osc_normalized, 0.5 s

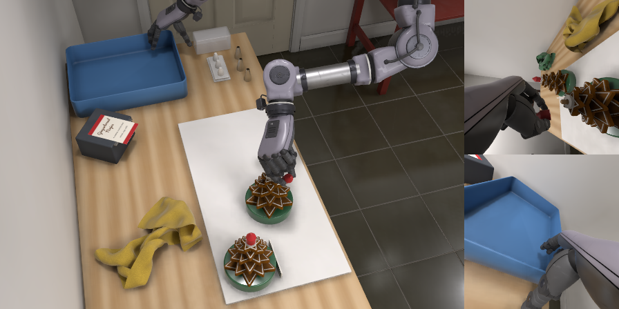R 621 41 52, 0 0 -100, 100 0 0, 96, tips 15 -12 123, 26 105 124, 5 106 125, -16 106 122, -40 102 103. L 334 674 168, -43 46 -78, -63 -77 -10, 5, tips 14 -32 124, 22 -59 125, 5 -45 63, -12 -42 56, -28 -40 51. Base. Camera 486 1317 1062, -3 -62 -78, -100 5 -1

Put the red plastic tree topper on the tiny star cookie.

[0.000, 0.000, 0.000, 0.000, 0.000, 0.000, -1.00, 0.000, 0.000, 0.000, 0.000, 0.000, 0.000, 0.000, 0.000, 0.000, 0.000, 0.000, 0.000, 0.000, 0.000, 0.000, 0.163, -0.145, 0.067, 0.425, 0.333, 0.089, 1.00, 0.000, 0.000, 0.000, 0.000, 0.000, 0.000, 0.000, 0.000, 0.000, 0.000, 0.000, 0.000, 0.000, 0.000, 0.000, 0.000, 0.000, 0.000]
